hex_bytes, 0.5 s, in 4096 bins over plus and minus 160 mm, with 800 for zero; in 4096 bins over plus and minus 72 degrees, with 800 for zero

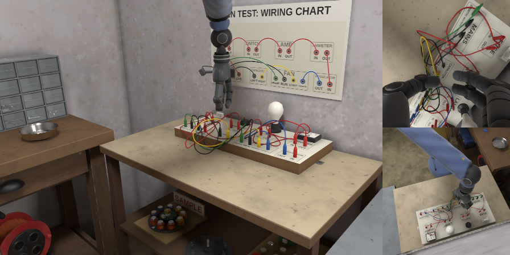R 105 345 1236, 0 100 1, 30 -1 95, 24, tips 0 -24 158, 15 22 160, -15 23 160. Base. Camera 496, -1 32 95, 100 4 0

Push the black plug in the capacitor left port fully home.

8097EA938800800800D87800800800800800800800800800800800800
